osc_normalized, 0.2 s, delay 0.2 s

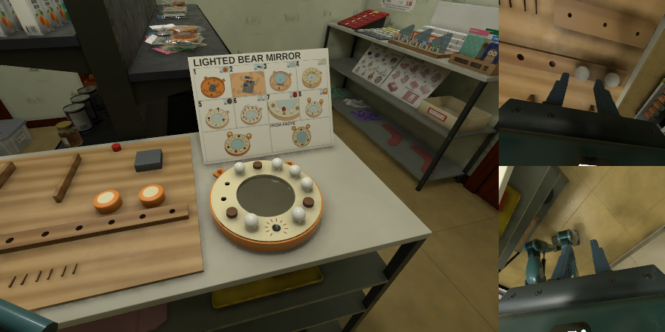R 316 -315 157, 0 0 -100, -6 -100 0, 30. L 207 631 85, 0 -1 -100, -51 86 -1, 44. Base. Head 17 39. Camera 111 25 452, 74 23 -63, 30 -96 0

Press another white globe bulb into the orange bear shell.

[0.000, 0.000, 0.000, 0.000, 0.000, 0.000, 0.45, 0.000, 0.000, 0.000, 0.000, 0.000, 0.000, 0.20, 0.000, 0.000, 0.000, 0.000, 0.000]
